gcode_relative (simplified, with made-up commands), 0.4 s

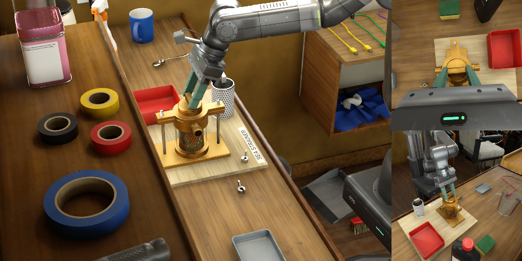R 561 -247 1079, 41 -4 -91, -10 -99 0, 44. Base. Camera 1020 999 1959, -28 -75 -59, -93 37 -3

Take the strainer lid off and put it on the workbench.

G91 G1 X2.0 Y5.5 Z33.0 A0.1 B0.1 C0.0 S33.7
